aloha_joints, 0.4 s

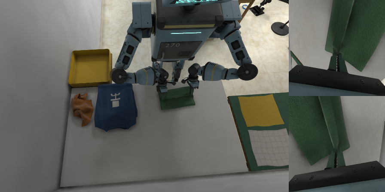R joints 76 32 -114 127 18 -82 14, 343 -100 73, 54 7 -84, 83 10 55, 4. L joints 91 21 -134 131 -155 86 47, 313 132 72, 55 7 -83, -83 -10 -55, 4. Torso joints 509. Base. Camera 712 -270 1114, -35 2 -94, 5 100 1
[1.591, 0.369, -2.333, 2.283, -2.712, 1.505, 0.817, 0.04, 1.325, 0.555, -1.983, 2.210, 0.309, -1.430, 0.241, 0.04, 0.509, 0.000, 0.000, 0.000]

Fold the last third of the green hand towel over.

[1.557, 0.351, -2.351, 2.285, -2.758, 1.552, 0.848, 0.05, 1.296, 0.552, -2.004, 2.220, 0.236, -1.453, 0.269, 0.00, 0.509, 0.000, 0.000, 0.000]
